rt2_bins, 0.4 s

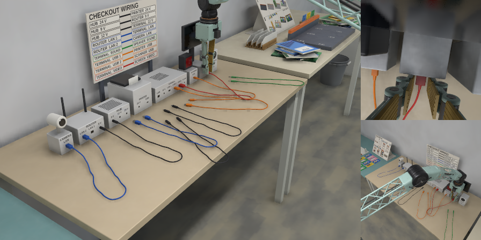R 1034 -327 853, 0 0 -100, 2 -100 0, 28. Base. Camera -14 1279 1567, 54 -70 -47, -80 -60 -1

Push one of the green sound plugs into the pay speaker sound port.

0 90 101 141 127 129 168 177 128 128 128
